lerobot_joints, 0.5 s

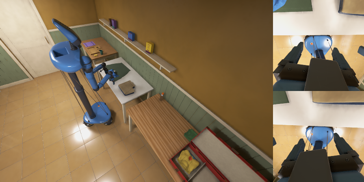R joints -17 -4 118 7 -109 10, 398 -93 1022, 6 14 -99, 17 -98 -13, 94. L joints -14 -4 119 7 -110 6, 401 112 1027, 6 -14 -99, -18 -98 12, 94. Torso joints 845. Base. Camera -94 -1501 2364, 40 55 -73, 83 -56 3
{"right_j1.pos": -16.6, "right_j2.pos": -3.6, "right_j3.pos": 118.1, "right_j4.pos": 7.0, "right_j5.pos": -108.8, "right_j6.pos": 9.5, "right_grip.pos": 100, "left_j1.pos": -13.5, "left_j2.pos": -3.6, "left_j3.pos": 119.1, "left_j4.pos": 7.2, "left_j5.pos": -110.3, "left_j6.pos": 6.4, "left_grip.pos": 100, "t1.pos": 845.0, "forward.pos": 0.0, "left.pos": 0.0, "turn_left.pos": 0.0}

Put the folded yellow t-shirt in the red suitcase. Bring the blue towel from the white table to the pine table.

{"right_j1.pos": -17.4, "right_j2.pos": -3.2, "right_j3.pos": 117.6, "right_j4.pos": 6.7, "right_j5.pos": -108.9, "right_j6.pos": 10.2, "right_grip.pos": 100, "left_j1.pos": -12.6, "left_j2.pos": -3.6, "left_j3.pos": 118.9, "left_j4.pos": 7.6, "left_j5.pos": -110.2, "left_j6.pos": 5.6, "left_grip.pos": 100, "t1.pos": 845.0, "forward.pos": 3.5, "left.pos": 15.7, "turn_left.pos": 0.0}
